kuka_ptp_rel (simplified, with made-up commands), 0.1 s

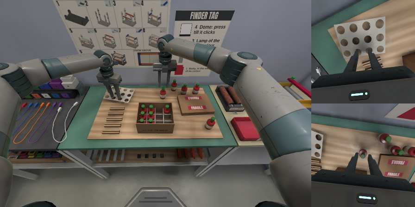R joints 87 11 -89 62 -93 89 -129, 740 -50 118, 0 0 -100, -1 -100 0, 38. L joints 87 37 -98 80 89 -80 31, 701 266 60, 1 0 -100, -22 -98 0, 38. Torso joints 689. Base. Head 0 48. Camera 136 1 612, 67 0 -74, 0 -100 0

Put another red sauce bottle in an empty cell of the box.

R: PTP_REL {A1 -0.24, A2 -0.06, A3 -0.11, A4 -0.14, A5 -0.14, A6 -0.26, A7 -0.07}
